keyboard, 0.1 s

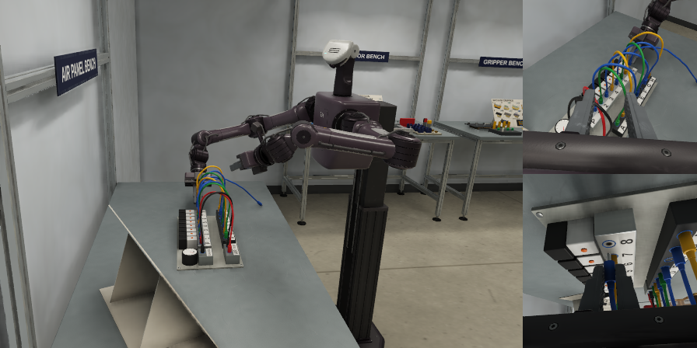R -229 656 1691, 7 74 -67, 99 0 11, 12. L -52 395 1340, -58 48 66, 75 0 66, 33. Base. Camera 742, 2 30 95, 100 -5 0

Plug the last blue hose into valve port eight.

R> f1 w1 x12
